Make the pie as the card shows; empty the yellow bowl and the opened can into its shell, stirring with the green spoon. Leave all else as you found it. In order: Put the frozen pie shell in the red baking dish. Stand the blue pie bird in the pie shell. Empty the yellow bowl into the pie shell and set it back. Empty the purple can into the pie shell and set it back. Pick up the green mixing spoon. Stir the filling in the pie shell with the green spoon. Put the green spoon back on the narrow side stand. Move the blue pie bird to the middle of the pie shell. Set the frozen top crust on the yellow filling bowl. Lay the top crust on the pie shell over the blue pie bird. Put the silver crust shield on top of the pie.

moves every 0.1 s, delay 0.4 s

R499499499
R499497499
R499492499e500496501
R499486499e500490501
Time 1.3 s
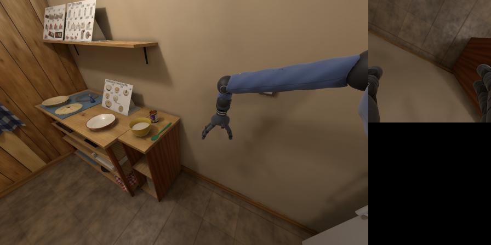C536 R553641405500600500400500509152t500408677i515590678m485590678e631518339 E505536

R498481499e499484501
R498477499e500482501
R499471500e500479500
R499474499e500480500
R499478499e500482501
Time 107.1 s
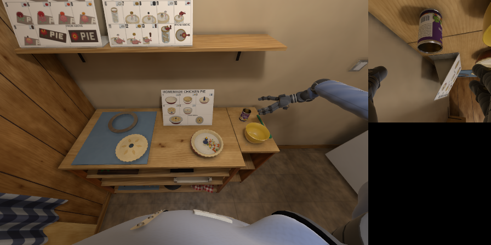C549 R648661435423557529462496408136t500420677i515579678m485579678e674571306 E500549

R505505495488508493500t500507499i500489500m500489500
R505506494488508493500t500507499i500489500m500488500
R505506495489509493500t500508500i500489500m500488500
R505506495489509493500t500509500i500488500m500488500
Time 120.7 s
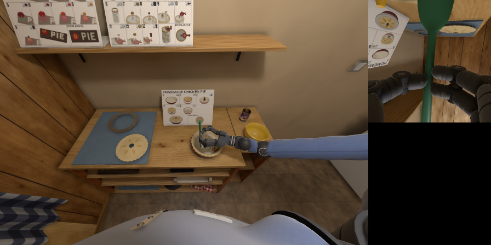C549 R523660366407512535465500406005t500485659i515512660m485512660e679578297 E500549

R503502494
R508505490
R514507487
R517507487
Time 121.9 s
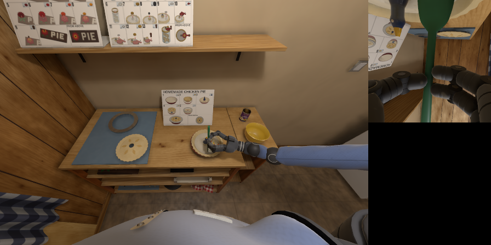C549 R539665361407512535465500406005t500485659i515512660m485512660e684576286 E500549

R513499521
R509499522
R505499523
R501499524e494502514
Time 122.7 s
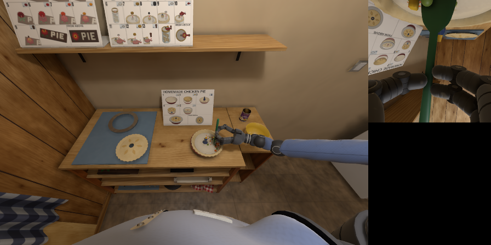C549 R550665377407512535465500406005t500485659i515512660m485512660e684574288 E500549

R480499514
R478499511t500515490m500488494
R475498508
R474499504
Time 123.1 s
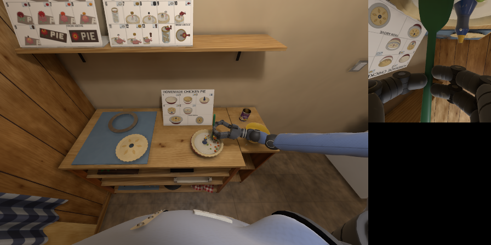C549 R546666386407512534465500406005t500485659i515512660m485512660e680576296 E500549

R473499498e490507514
R473499493e492505512
R474499488
R476499484
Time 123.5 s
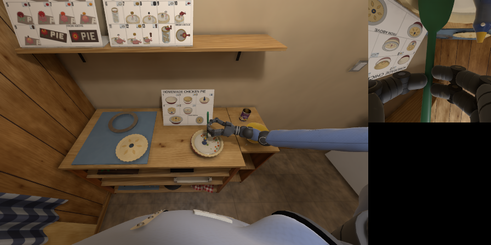C549 R536666390407512535465500406005t500484659i515512660m485512660e676579302 E500549

R480499479
R483500474
R489500471e503503494
R495499470e505501491
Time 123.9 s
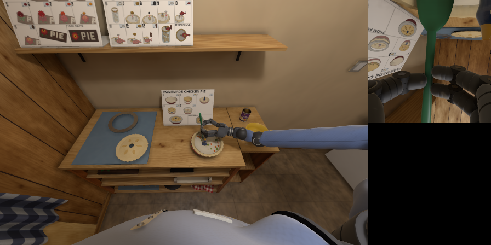C549 R526666386407513535465501406005t500484659i515512660m485512661e673581306 E500549

R502499469e508500485
R508500469e511498481
R515499472
R521500476
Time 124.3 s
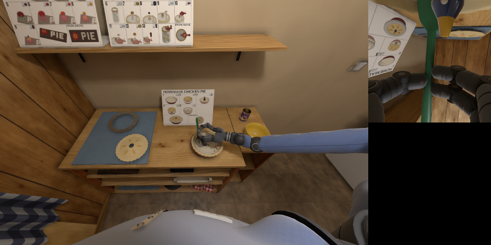C549 R521666375407513535465501406005t500484659i515512660m485512661e674582304 E500549

R526500482
R530500488
R532499497
R533499505e508490484
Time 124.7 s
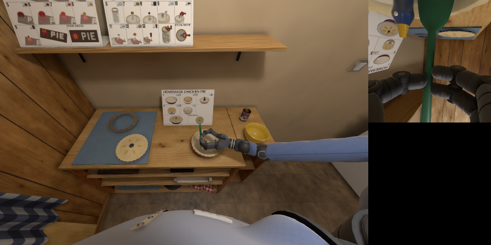C549 R528666364407512535464501407005t500485659i515512660m485512660e680580295 E500549

R530500515e505491492
R526500522e503494496
R519499528e499497504
R512498532e495499512
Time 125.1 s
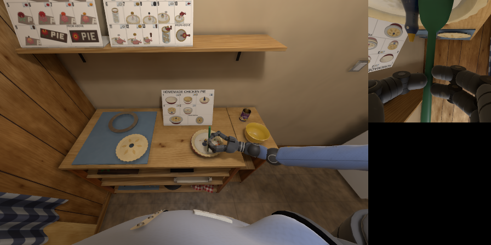C549 R541667362407512535465501406005t500485659i515512660m485512660e684576286 E500549

R502498535
R493499534
R484499531
R477499527
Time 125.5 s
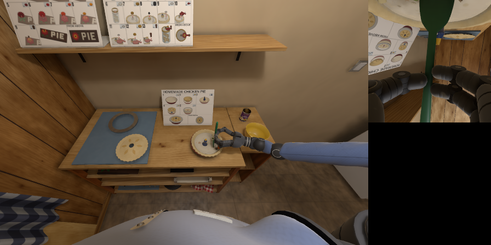C549 R550667374407512535465500406005t500485659i515512661m485512660e684575287 E500549

R470500519
R468500512e485509524
R478499504
hold
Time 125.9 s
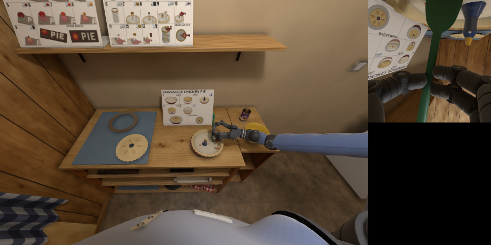C549 R544667387407512534465500406005t500484659i515513660m485512660e679578297 E500549

Rt500515489i500488494m500489493
hold
R498499500
R487499497
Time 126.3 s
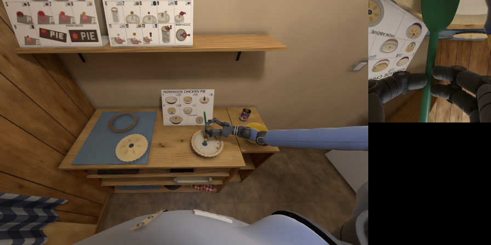C549 R536667390407513535465500406005t500484659i515513659m485512661e675579303 E500549

R473499493
R467499485
R470499477e495508505
R479499469e499505499
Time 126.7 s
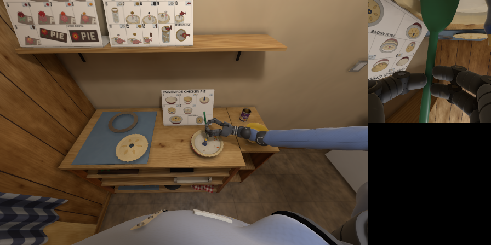C549 R534667390407513535465500406005t500484659i515513659m485512661e675579304 E500549

R486498465e503503493
R495498463e508501486
R504499464e511499481
R514500467e514497476
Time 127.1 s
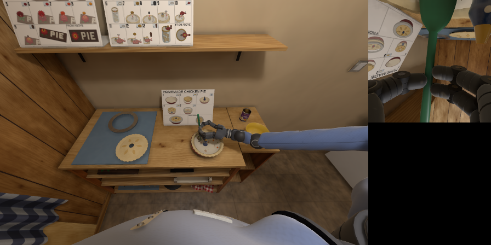C549 R523667381407513535465501406005t500484659i515513660m485512661e673582306 E500549

R520499471e515494474
R527499478e516491472
R532499486e515488473
R534498496
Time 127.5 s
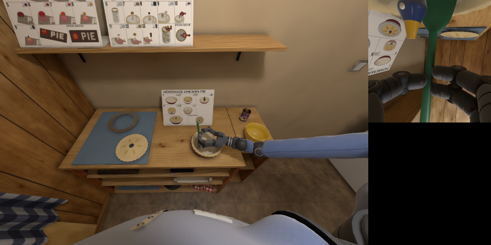C549 R523667369407513535464501407005t500484659i515513660m485512660e676582301 E500549

R534498505
R531499514
R526499522
R519499529
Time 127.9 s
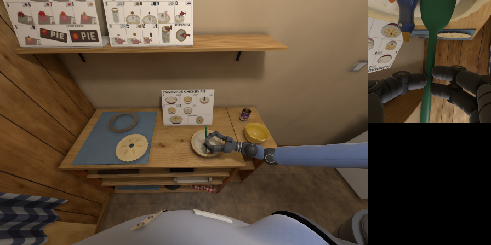C549 R537667361407512535464501407005t500484659i515513660m485512660e683577288 E500549

R512499532e495499513
R502498534e492500520
R493498535
R483499531
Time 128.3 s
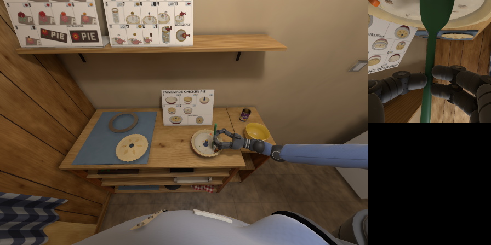C549 R549667370407512535465500406005t500484659i515512660m485512660e685575285 E500549

R477499526
R470498518
R466498511e485510523
R464498501e487509519
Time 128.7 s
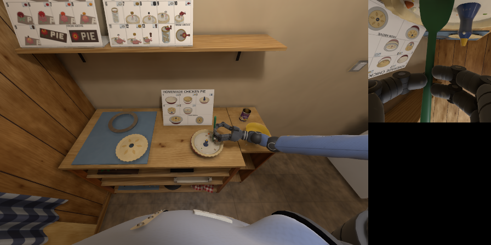C549 R547667384407512534465500406005t500484659i515512660m485512660e680577294 E500549

R464499492e489508515
R467499483e492509509
R472499475e496508503
R480499469t500516488i500489495m500488493e501505497
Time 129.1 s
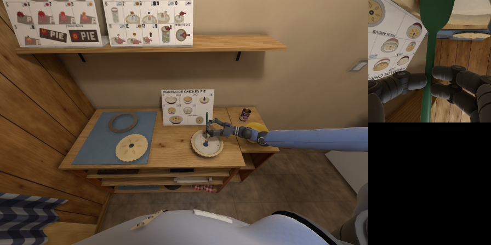C549 R534667390407512534465500406005t500484659i515512660m485512660e675580304 E500549

R487498465e504503492
R497498464e508501485
R506499464e512499479
R514499468e514496476
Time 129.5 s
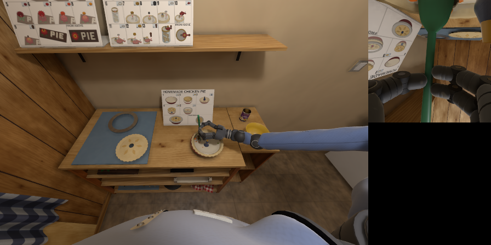C549 R523667380407513535465501406005t500484659i515512660m485512660e673582306 E500549

R521499472e515495473
R528499480e516490473
R533500488e515489473
R535498498e512488477
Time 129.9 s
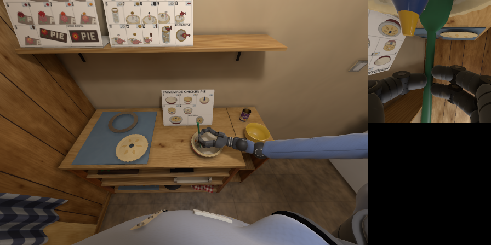C549 R525667366407513535464501407005t500485659i515512660m485513660e678582298 E500549

R534499506
R530499516
R525499523
R517498530
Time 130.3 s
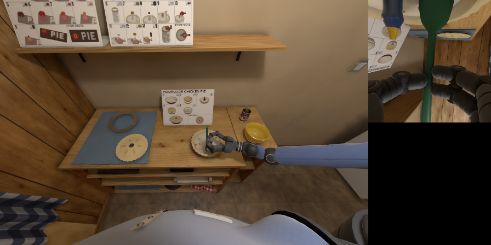C549 R538667361407512535464501407005t500485659i515512660m485512660e684577287 E500549

R510498534
R500499535e491502521
R491498534
R482498530
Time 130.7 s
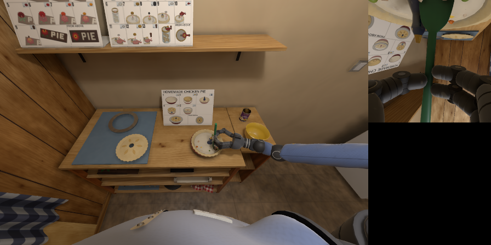C549 R549667369407512535465500406005t500485659i515512661m485512660e685575285 E500549

R476499524
R469499516
R465498509e485508524
R464498499
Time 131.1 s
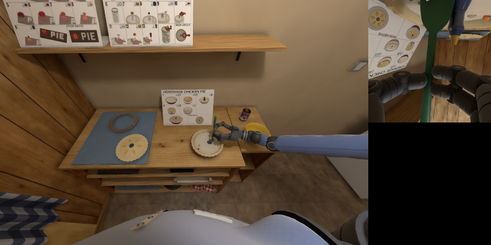C549 R548667384407512534465500406005t500484659i515512661m485512660e681576292 E500549

R465499491
R476499491
R489498495
hold
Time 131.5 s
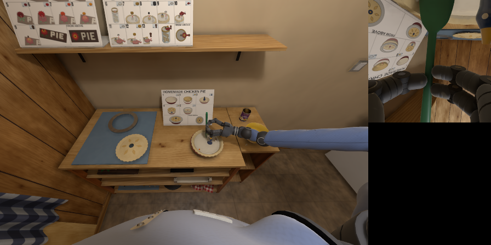C549 R533667389407512534465500406005t500484659i515512660m485512660e674580304 E500549

hold
R490499488
R481499475
R482499466e501504496
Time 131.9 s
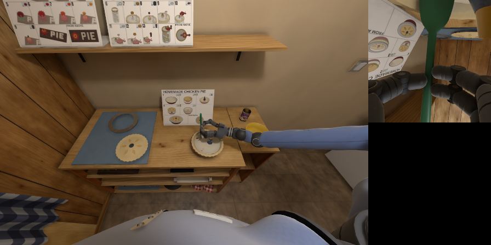C549 R527667387407512535465501406005t500484659i515512660m485512660e673582306 E500549

R490499464e505501491
R501498464e510499483
R510499465e513497478
R518499469
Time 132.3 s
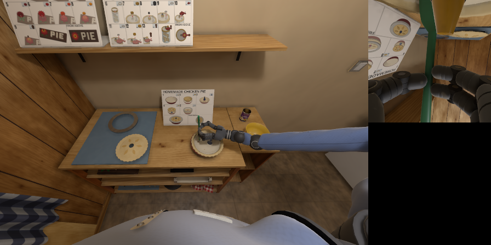C549 R522667379407512535465500406005t500484659i515512660m485512660e673583305 E500549

R524499474
R530499483i500489494m500489495
R533499492
R534499502e510489481
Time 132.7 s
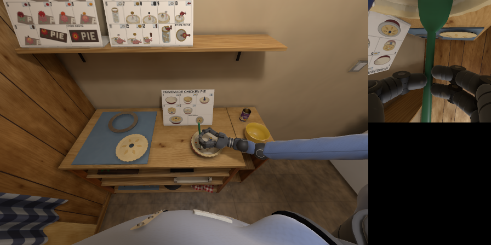C549 R526667365407513535464501407005t500484659i515512660m485513660e678581297 E500549

R533499510e508489486
R528499520e503493495
R523499526
R514498531
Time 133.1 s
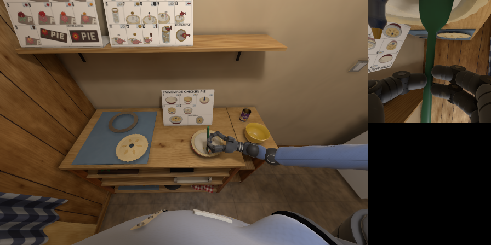C549 R540667362407512535465501406005t500484659i515512661m485513660e684577286 E500549

R506498533
R496499535
R488499533e487506526
R479499528
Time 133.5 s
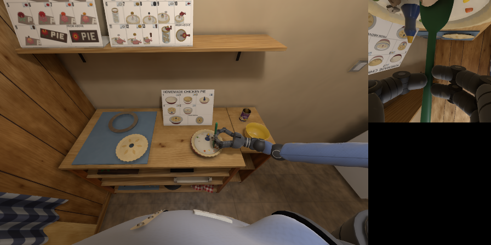C549 R550667372407512535465500406005t500485659i515512661m485512660e684575286 E500549

R472498522
R467498514
R464498506
R464498496e488508517
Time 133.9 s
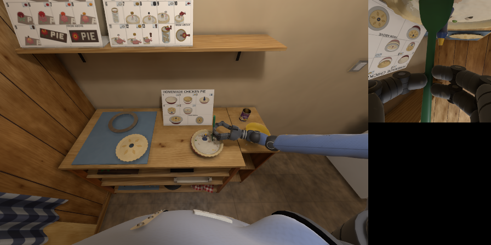C549 R547667385407512534465500406005t500485659i515512661m485512660e681576293 E500549

R466499486e491506513
R470499478
R476499471
R484498466
